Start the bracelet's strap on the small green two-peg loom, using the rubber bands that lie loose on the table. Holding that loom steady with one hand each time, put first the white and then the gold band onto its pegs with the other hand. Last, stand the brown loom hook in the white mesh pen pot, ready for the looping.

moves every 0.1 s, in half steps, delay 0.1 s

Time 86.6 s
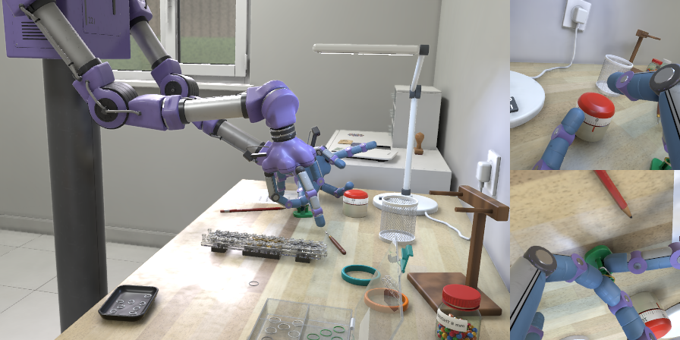C512 R531588553523597508592475531000t500497661i626500673m501511661r385500677 L562573575559494419459412477045t500532679i646500658m500468679r350500653

R510502498496504511500 Lr491493487
R506504499498502507500 Lr491493487
R503502497 Lr491493487
Lr491492487
Lr491492487
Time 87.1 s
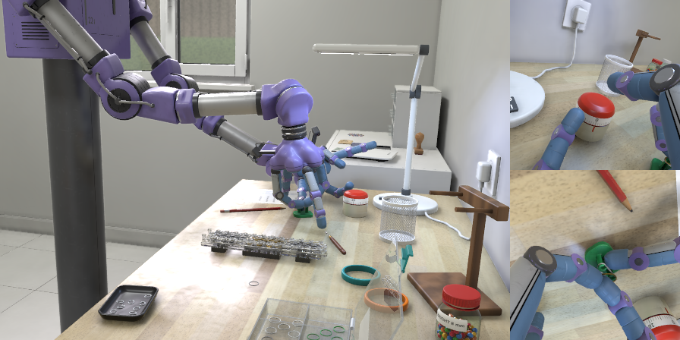C512 R533589552515599505594484530000t500497661i626500673m501511661r385500677 L562573575559494419459412477045t500532679i646500658m500468679r350500653

Lr491493487
Lr491493487
Lr491493487
R502500501501496498500 Lr491492487
R503498503502488493500 Lr491492487
R503496503504480491500 Lr491493487
R503498503504476489500 Lr491493487
R504502501505476486500 Lr491493487
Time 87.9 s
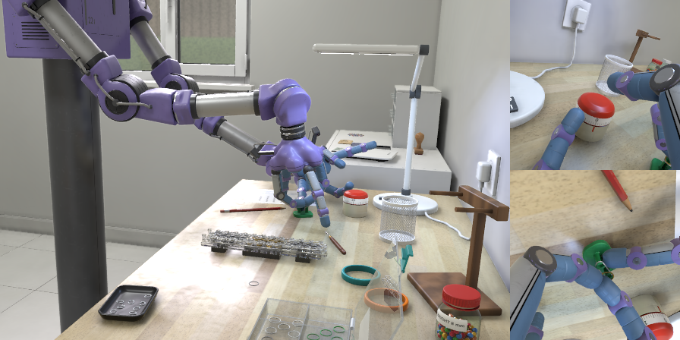C512 R533588553518598508591480537000t500497661i627500673m501511661r385500677 L562573575559494419459412477045t500532679i646500658m500468679r350500653

R504502501507478486500 Lr491492487
R502502500506484490500 Lr491492487
Lr491493487
Lr491493487
Lr491493487
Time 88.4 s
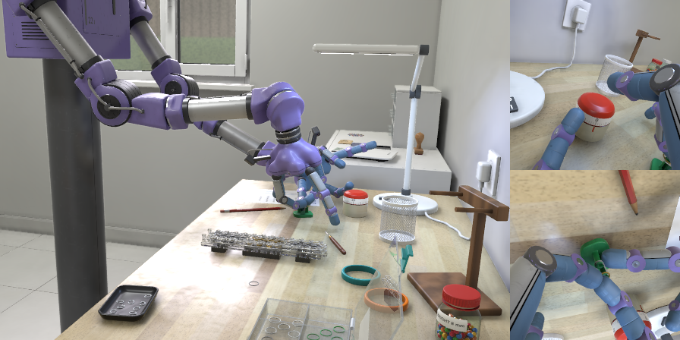C512 R534588553525596515582471550000t500497661i627500673m501511661r385500677 L562573575559494419459412477045t500532679i646500658m500468679r350500653

Lr491492487
Lr491492487
R502500501502498500500 Lr491493487
R503500503502496500500 Lr491493487
R503502503500494500500 Lr491493487
Lr491492487
R500500502500498500500 Lr491492487
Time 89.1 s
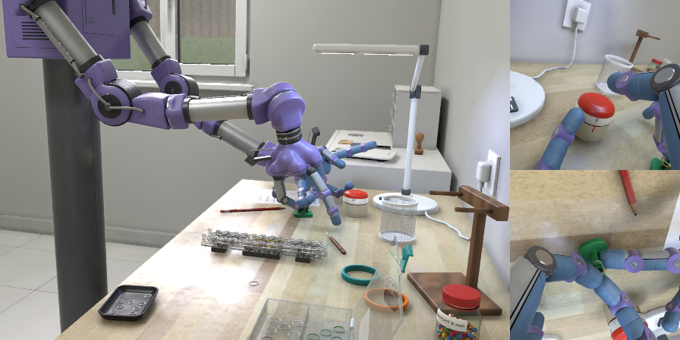C512 R535589554525595516580470552000t500497661i627500673m501511661r385500677 L562573575559494419459412477045t500532679i646500658m500468679r350500653

Lr491492487
Lr491493487
Lr491493487
Lr491493487
R504498501499500502500 Lr491492487
R507494504499502502500 Lr491492487
R510492506497504505500 Lr491493487
R510496506497506505500 Lr491493487
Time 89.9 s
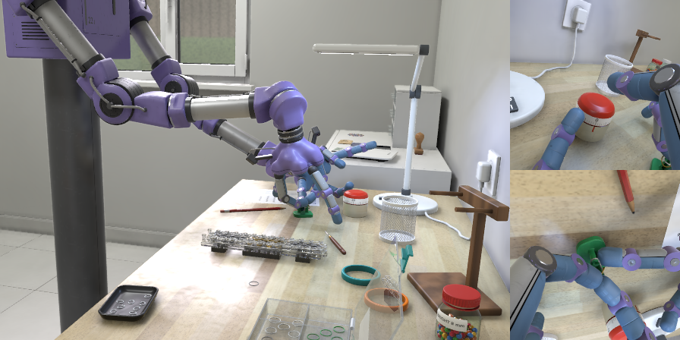C512 R535588554524596516580471552000t500497661i627500673m501511661r385500677 L562573575559494419459412477045t500532679i646500658m500468679r350500653

R511494504497506505500 Lr491493487
R507492504497508505500 Lr491492487
R505494503497508505500 Lr491492487
R502494501497506505500 Lr491493487
R497496497 Lr491493487
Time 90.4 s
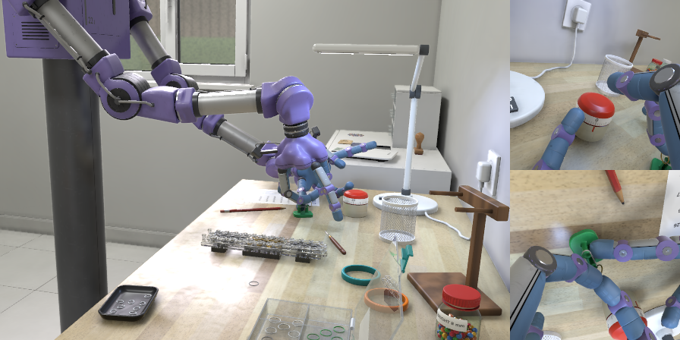C512 R537586556521597512585476547000t500497661i627500673m501511661r385500677 L562573575559494419459412477045t500532679i646500658m500468679r350500653

R493500496 Lr491493487
R490504494 Lr491492487
R491504496501498498500 Lr491492487
R491506496503494495500 Lr491492487
R490508494504492493500 Lr491493487
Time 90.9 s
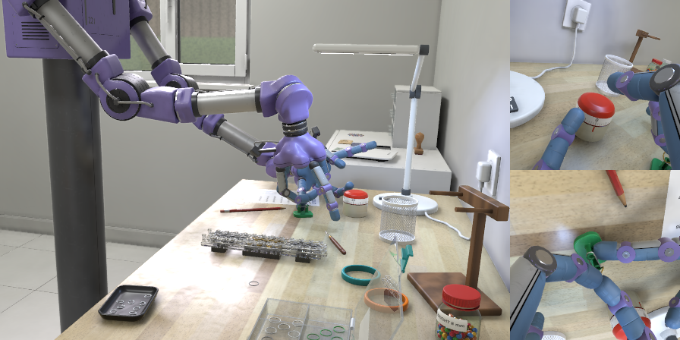C512 R535586555520597511585477547000t500497661i627500673m501511661r385500677 L562573575559494419459412477045t500532679i646500658m500468679r350500653

R492510494504490491500 Lr491493487
R494510493506488490500 Lr491493487
R497508495504490493500 Lr491492487
Lr491492487
Lr491493487
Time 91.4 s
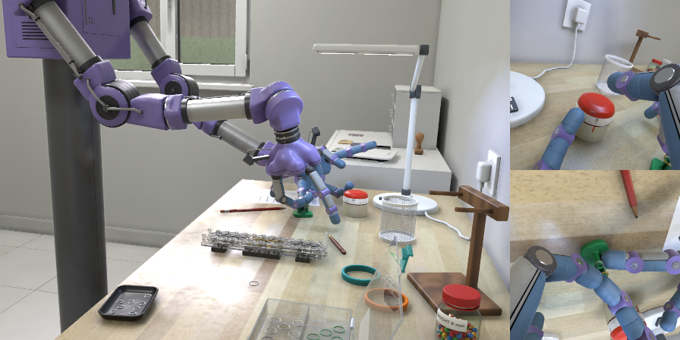C512 R534588553526595517579469553000t500497661i627500673m501511661r385500677 L562573575559494419459412477045t500532679i646500658m500468679r350500653

R500502500 Lr491493487
Lr491493487
Lr491492487
R500500500502500500500 Lr491492487
R500502498503496497500 Lr491493487
R499506496506490492500 Lr491493487
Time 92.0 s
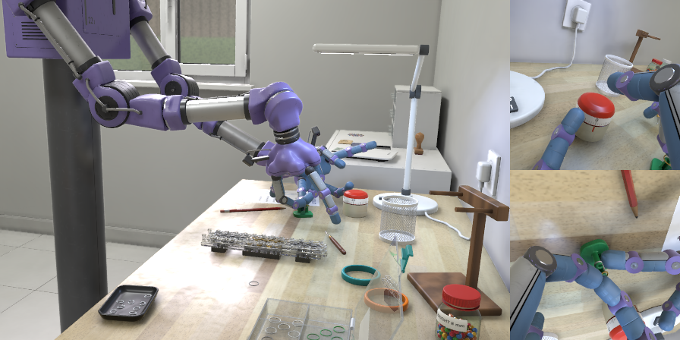C512 R534588553526595518579468553000t500497661i627500673m501511661r385500677 L562573575559494419459412477045t500532679i646500658m500468679r350500653

R499508496508488490500 Lr491493487
R499508494508488490500 Lr491492487
R499506496508492490500 Lr491492487
R499506494506498492500 Lr491492487
R497506495505502495500 Lr491493487
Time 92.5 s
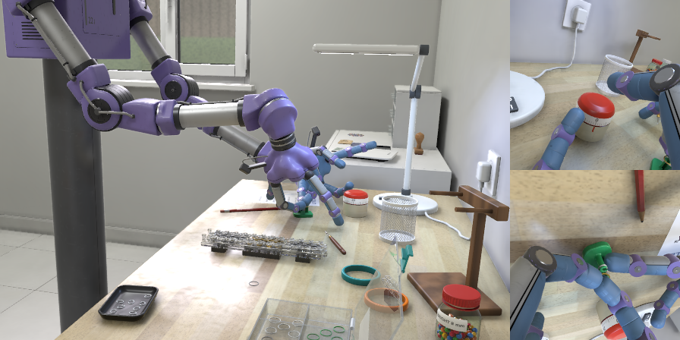C512 R533589553532591526571459558000t500497661i627500673m501511661r385500677 L562573575559494419459412477045t500532679i646500658m500468679r350500653

R497504497501506498500 Lr491493487
R495502497500510500500 Lr491493487
R493500498500514500500 Lr491493487
R494502499500510500500 Lr491492487
Lr491492487
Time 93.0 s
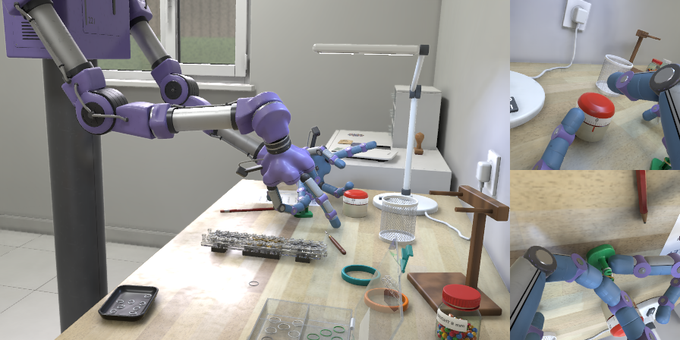C512 R532590552535590525573456552000t500497661i627500673m501511661r385500677 L562573575559494419459412477045t500532679i646500658m500468679r350500653

Lr491493487
Lr491493487
Lr491493487
Lr491492487
R500500498500502500500 Lr491492487
R500496498499506502500 Lr491493487
R498494500497512505500 Lr491493487
R499492502494516510500 Lr491493487
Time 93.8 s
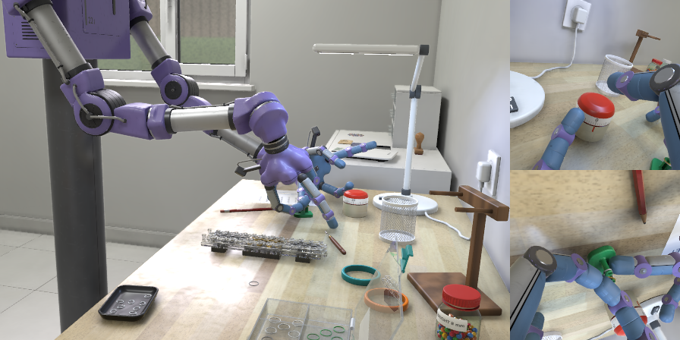C512 R532590552536590524576457549000t500497661i627500673m501511661r385500677 L562573575559494419459412477045t500532679i646500658m500468679r350500653

R497494505493518512500 Lr491492487
R498494507493516512500 Lr491492487
R496496507495514512500 Lr491492487
R496498507496514509500 Lr491493487
R496502507497514505500 Lr491493487
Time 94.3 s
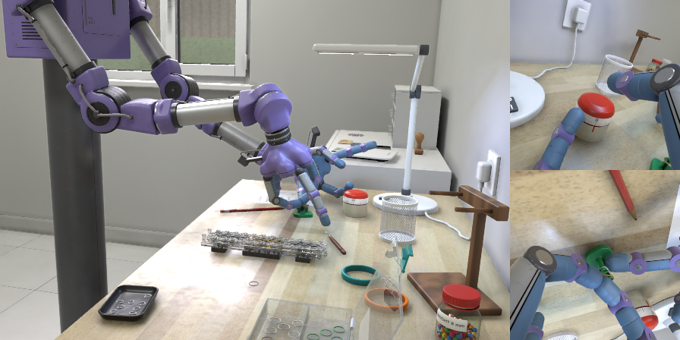C512 R531588553530594514585467540000t500497661i627500673m501511661r385500677 L562573575559494419459412477045t500532679i646500658m500468679r350500653

R495504505500510498500 Lr491493487
R494504501504506491500 Lr491492487
R494504499506506484500 Lr491492487
R494506499509504477500 Lr491492487
R496504499506502482500 Lr491493487
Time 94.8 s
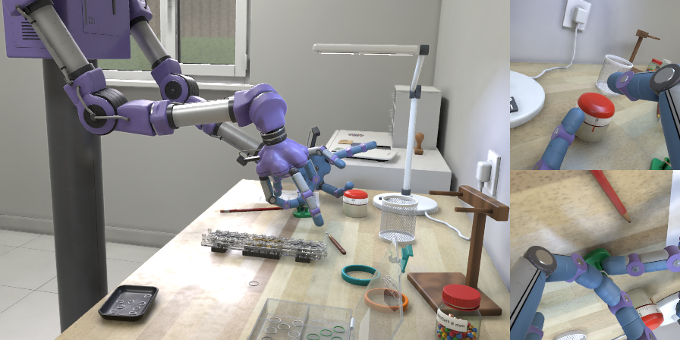C512 R529589554535593513587463532000t500497661i627500673m501511661r385500677 L562573575559494419459412477045t500532679i646500658m500468679r350500653

Lr491493487
Lr491493487
Lr491492487
Lr491492487
Lr491493487
Lr491493487
R500502500501500498500 Lr491493487
R498504500505504486500 Lr491492487
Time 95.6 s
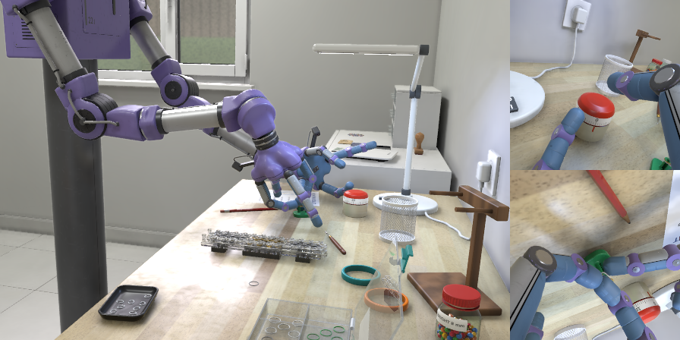C512 R529589554542589515584455530000t500497661i627500673m501511661r385500677 L562573575559494419459412477045t500532679i646500658m500468679r350500653

R496506499508508475500 Lr491492487
R494506501508510473500 Lr491492487
R495504503507510478500 Lr491493487
R497502505 Lr491493487
R498502507501504496500 Lr491493487
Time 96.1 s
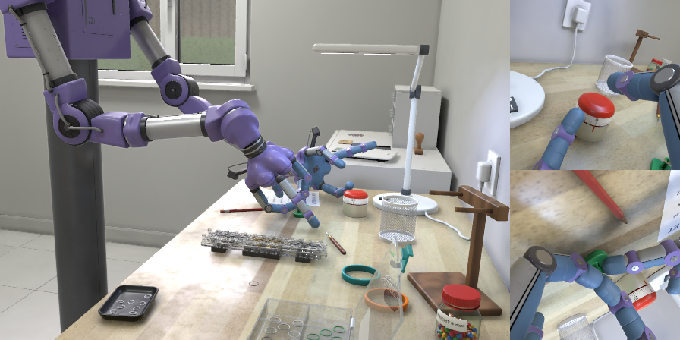C512 R529589554558580516577440521000t500497661i627500673m501511661r385500677 L562573575559494419459412477045t500532679i646500658m500468679r350500653

Lr491493487
Lr491492487
Lr491492487
Lr491493487
Lr491493487
Rt500505496i505500497m499490493r497500499 Lr491493487
R502500500500498502500t500498499m499496497r486500493 Lr491492487
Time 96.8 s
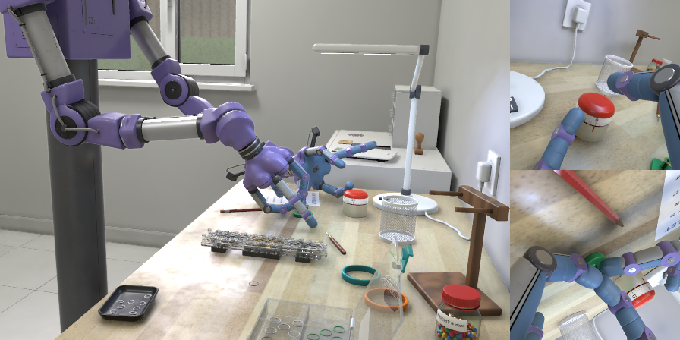C512 R529590555559579516576439520000t500497661i627500673m501511661r385500677 L562573575559494419459412477045t500532679i646500658m500468679r350500653

R501500498499496502500t500490501i510500492m499502500r481500489 Lr491492487
R500498498499496504500t500489502i515500488m499505502r479500487 Lr491493487
R500498500499496504500t500491502r482500487 Lr491493487
R502496500499496504500t500496501i509500492r488500491 Lr491493487
R500494498497494505500 Lr491492487
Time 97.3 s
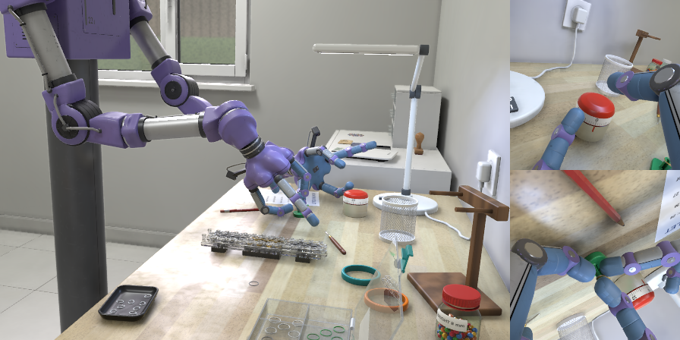C512 R529589555557580517577441522009t500486663i642500661m500514662r360500663 L562573575559494419459412477045t500532679i646500658m500468679r350500653

R500490498499494504500i502500498 Lr491492487
R499486496499496504500 Lr491492487
R498484492499496504500 Lr491493487
R497480488499494504500 Lr491493487
R498480484499494506500 Lr491493487
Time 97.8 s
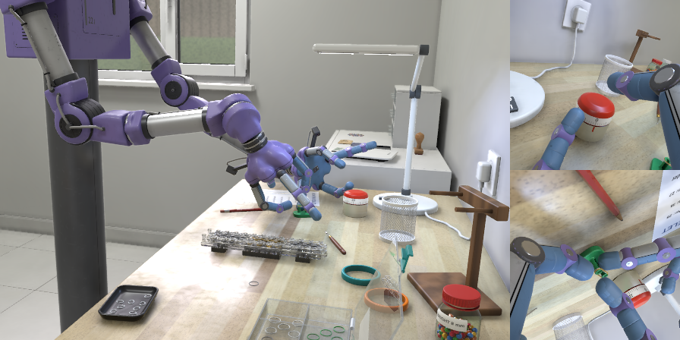C512 R528586554553583518578444527012t500484663i646500657m500515663r354500658 L562573575559494419459412477045t500532679i646500658m500468679r350500653

R499484486499496504500 Lr491492487
R500492492 Lr491492487
Lr491492487
Lr491493487
Lr491493487
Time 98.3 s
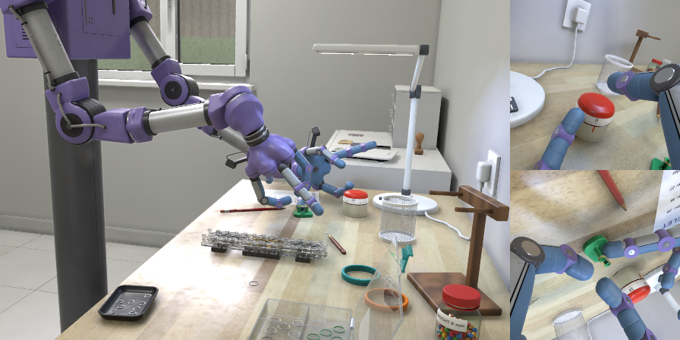C512 R528583551550584519579446529012t500484663i646500657m500515663r354500658 L562573575559494419459412477045t500532679i646500658m500468679r350500653

R500498498499500502500 Lr491493487
R499490488497498503500 L492506502r491492487
R499480478495494503500 L490502500r491492487
R497474464491488504500 L487500499r491493487
R499472453487486505500 L488500501r491495487
R503478444483484508500 L488500503r491496487
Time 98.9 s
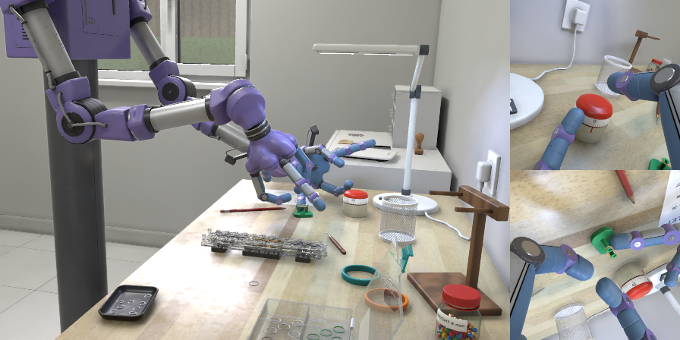C512 R527580547548586517579449535012t500484663i646500657m500515663r354500658 L561572575559494420458412476045t500532679i646500658m500468679r350497654

R506486441483482508500 L493498506r491496487
R506490439483482508500 L494500510r492497488
R506490439481482509500 L495498514r492498488
R506488441481482509500 L496496519r493498489
R506490441481482509500 L497492523r493499489
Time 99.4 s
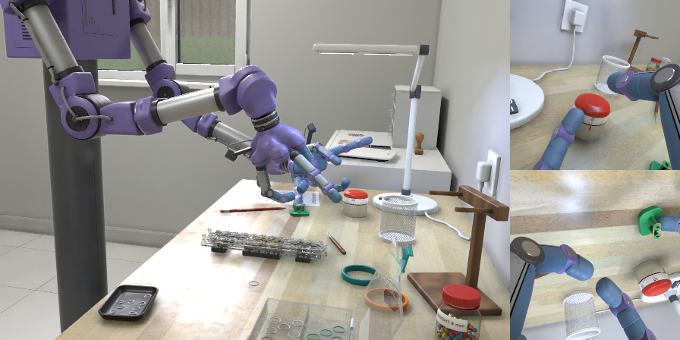C512 R528576531539591511575461554012t500484663i646500657m500515663r354500658 L559570577559494420457413475045t500532679i646500658m500468679r348497651

R506490441483484508500 L495484530r494499490
R507490443483484508500 L494474536r495500492
R505492452485486508500 L492466545r503503503
R504492458487488507500 L491462549r507504508
R505494468489490505500 L491462549r507504507
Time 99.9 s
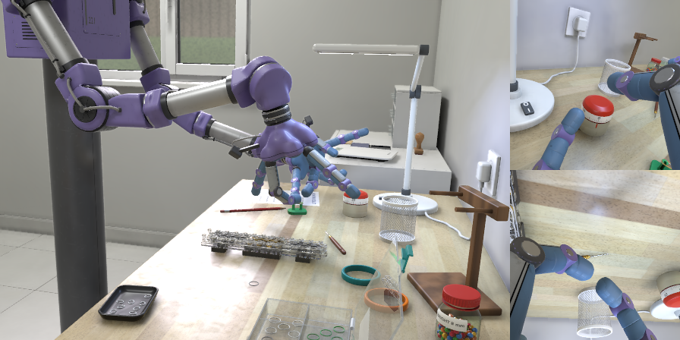C512 R529573516531595503567476570012t500484663i646500657m500515663r354500658 L558565585559495419456414474045t500532679i646500658m500468679r347496650

R503496477492494502500 L493462547r502502502
R499498488496498501500 L493468541r502501501
L493476532
R500500500
L499496506
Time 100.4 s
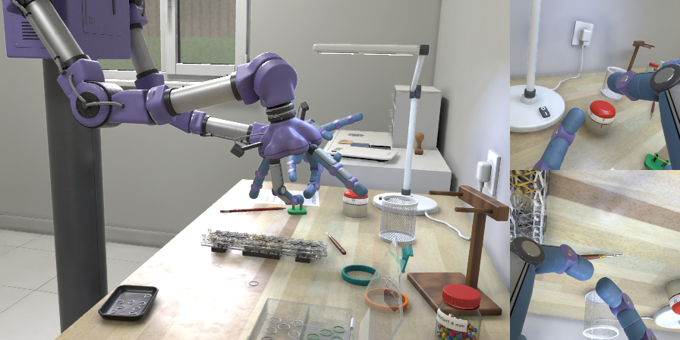C512 R530572511529596499564481574012t500484663i646500657m500515663r354500658 L556557596559495419456414473045t500532679i646500658m500468679r355500657

hold
hold
hold
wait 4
Rt500496503i498500501m500504503r502500501
Rt500476514i490500508m500523514r510500508
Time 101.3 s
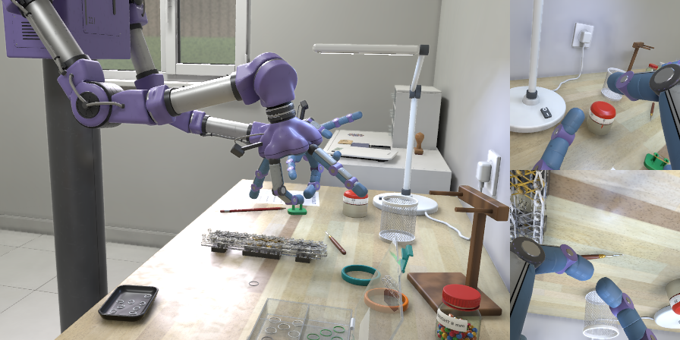C512 R530572511529596499564481574012t500484663i646500657m500516663r354500658 L556556597559494419455414474045t500532679i646500658m500468679r354500657

Rt500444521i478500515m500553520r522500515
Rt500427514i470500518m500571516r530500517
Rt500436501i474500514m500568502r526500513
Rt500461494m500545494
hold
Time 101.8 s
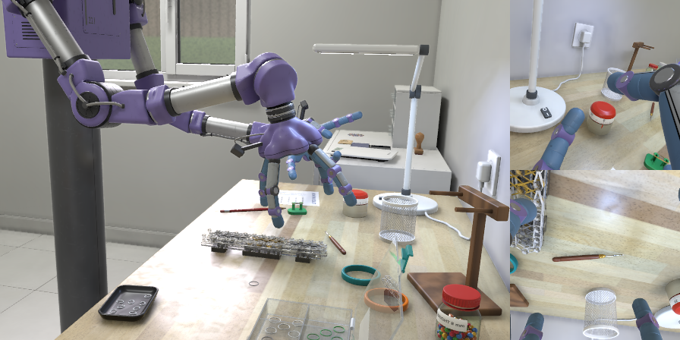C512 R530572511529596499564481574176t500400682i614500677m500596683r387500677 L556556597559494419455414474045t500532679i646500658m500468679r354500657

hold
hold
hold
R500500498498498500500t500514500i488500500m500487500r513500500
R501500498
